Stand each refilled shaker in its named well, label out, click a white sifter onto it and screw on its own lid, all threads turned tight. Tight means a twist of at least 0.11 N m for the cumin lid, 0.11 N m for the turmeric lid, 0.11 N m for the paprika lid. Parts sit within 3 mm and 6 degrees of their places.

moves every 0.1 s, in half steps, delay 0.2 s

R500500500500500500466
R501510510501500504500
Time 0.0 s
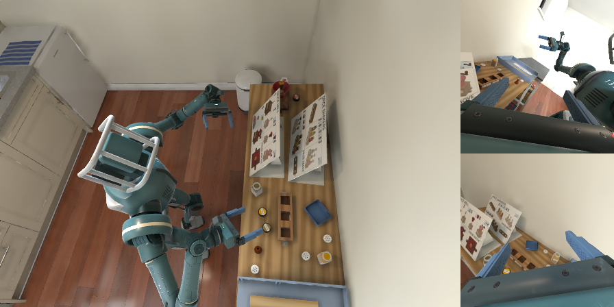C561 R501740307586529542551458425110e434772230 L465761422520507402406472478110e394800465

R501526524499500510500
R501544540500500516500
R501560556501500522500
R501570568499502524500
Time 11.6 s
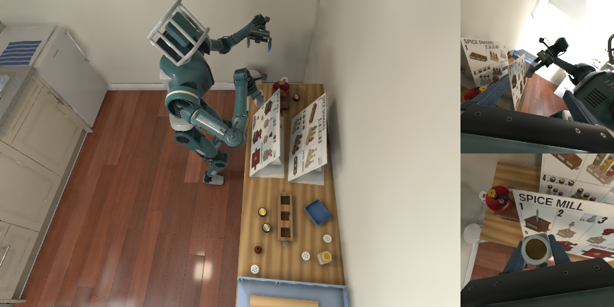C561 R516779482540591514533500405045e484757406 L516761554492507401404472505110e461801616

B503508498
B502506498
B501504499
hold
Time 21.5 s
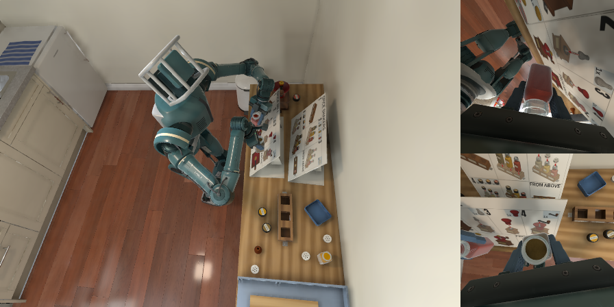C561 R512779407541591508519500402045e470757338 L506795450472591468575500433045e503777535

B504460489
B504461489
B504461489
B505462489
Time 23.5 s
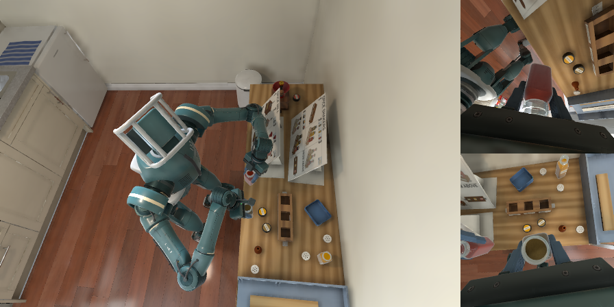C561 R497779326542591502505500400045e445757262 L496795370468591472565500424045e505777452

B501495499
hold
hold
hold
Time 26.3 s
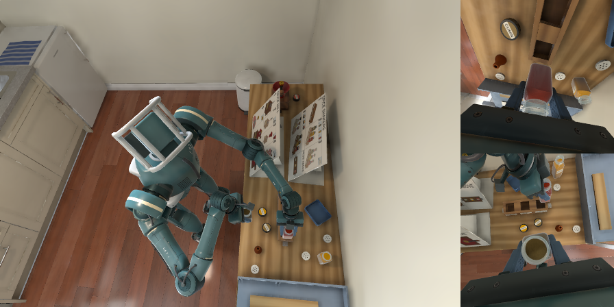C561 R496779323542591502505500400045e444757259 L538815312497591458600500492045e504773401

L501542510
L501542504
L501538502
L498534501
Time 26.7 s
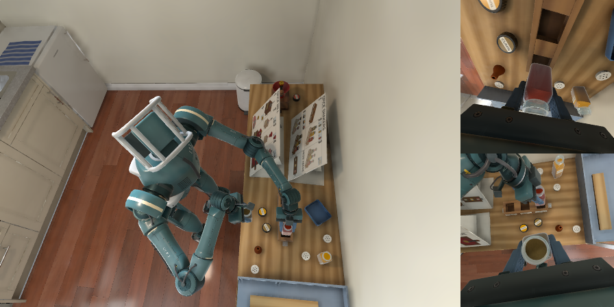C561 R496779323542591502505500400045e444757259 L538824316496591458600500491045e503777404

L500526500
L500520500
L500522500
L500528503
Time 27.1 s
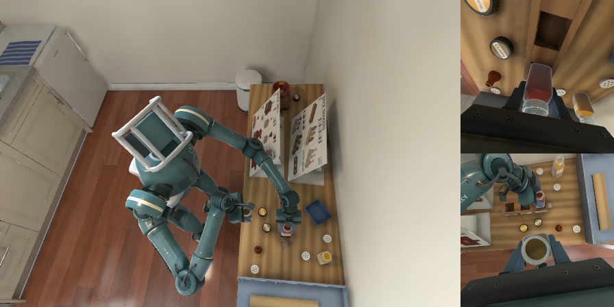C561 R496779323542591502505500400045e444757259 L538830315496590457600500491045e502780403

L500528503
L501526504
L501516504
hold
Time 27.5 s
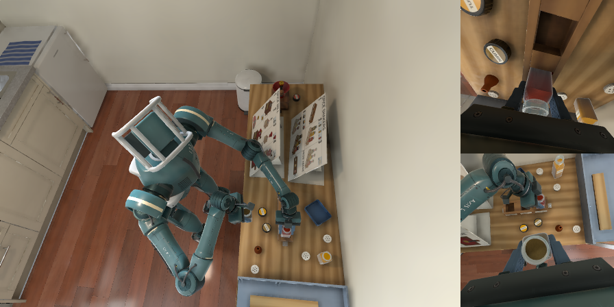C561 R496779323542591502505500400045e444757259 L538836315496590457600500491045e501782403

hold
L500500500500500500500
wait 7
L500500500500500500518
hold
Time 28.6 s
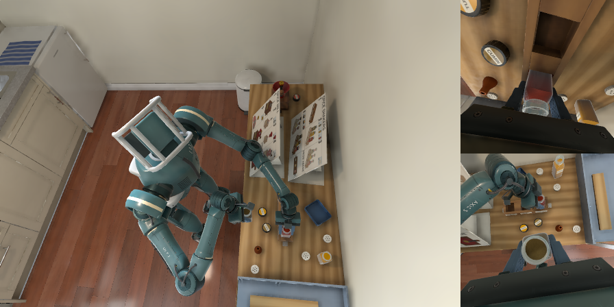C561 R496779323542591502505500400045e444757259 L538836315496590457600500491045e501782402

hold
hold
L500496500
L501480507502500499500
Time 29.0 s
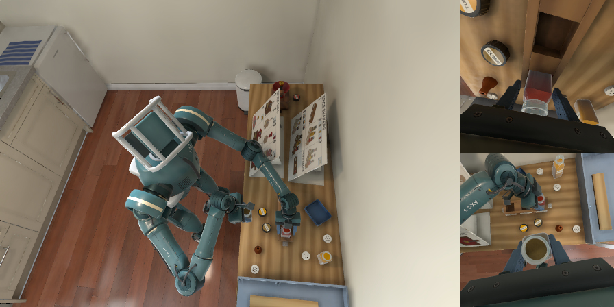C561 R496779323542591502505500400045e444757259 L538836315496590457600500491063e501782402

L502460514
L502442514502502499500
L501432517500506497507
L497422528499520483500
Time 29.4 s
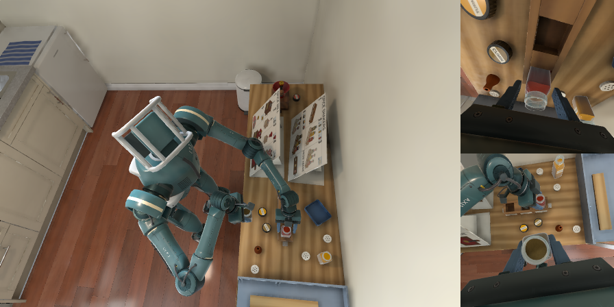C561 R496779323542591502505500400045e444757259 L538830317497591458600499491063e502781405

L495418544500532469500
L485426560503538463500
L478438573508540462500
L474446581511542463500
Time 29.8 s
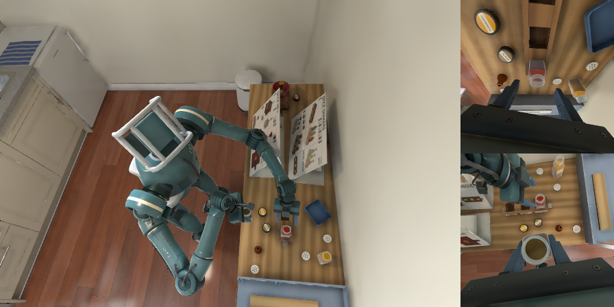C561 R496779323542591502505500400045e444757259 L537811326506591458594480471070e508775418

L471450584512542464500
L470452585514542467500
L472454586517540467500
L472452586520540468500
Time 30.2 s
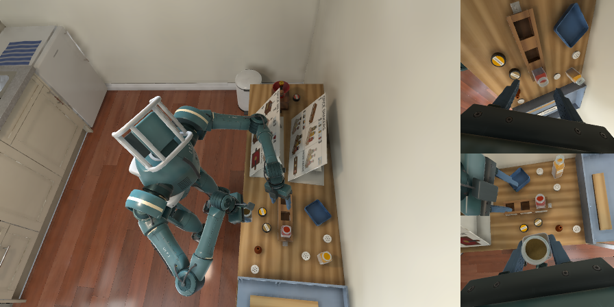C561 R496779323542591502505500400045e444757259 L531801342518591462575462446070e509771433

L472452586523540471500
L471452587527542473500
L468454587528542474500
L465460583528538477500
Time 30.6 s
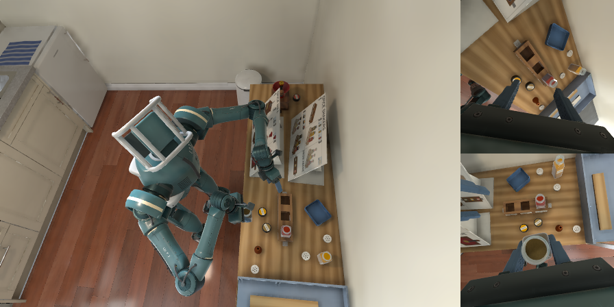C561 R496779323542591502505500400045e444757259 L524789363530590469541459418070e508762452

L466466575526534481500
L473474559523528486500
L482482538516518492500
L491492518507508496500
